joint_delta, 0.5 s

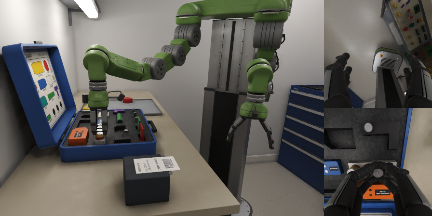R joints 3 53 6 46 131 133 82, 683 -227 933, 0 0 -100, 70 72 0, 0, tips 19 -5 147, 18 6 147, -18 5 147, -18 -6 147. L joints 6 -44 74 87 71 -161 166, 370 230 904, 0 0 -100, 19 -98 0, 126, tips 18 74 147, 18 -74 147, -18 -74 147, -18 74 147. Torso joints 710. Base. Camera 1199 364 1225, -82 -52 -26, -54 84 3

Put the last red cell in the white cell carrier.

R500500496499505492505504t499490499i500508499m500509499r500491499 L500501500499500500500500 B500500500
